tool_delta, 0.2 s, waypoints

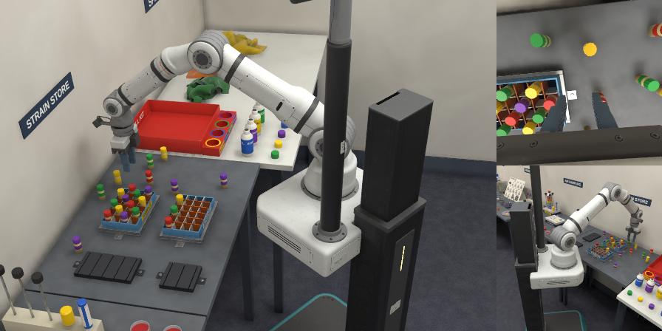R -426 1081 1589, 0 100 0, 22 0 97, 37. Base. Camera 1190, -2 57 82, 100 4 0

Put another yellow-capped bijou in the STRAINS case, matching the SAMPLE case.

R545519520500501500501 B500500500
